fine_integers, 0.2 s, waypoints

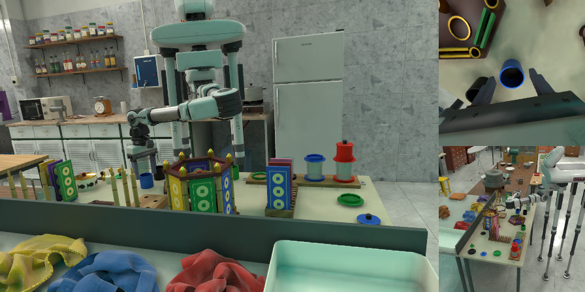R 470 -237 57, -1 0 -100, 77 -64 0, 71. Base. Camera 1581 83 416, -97 -2 -24, 0 100 -8
46986,-23710,5673,-28427,-13344,78,7088,0,0,0

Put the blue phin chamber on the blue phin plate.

46983,-23706,4473,-28441,-13336,70,4688,-13,1,0
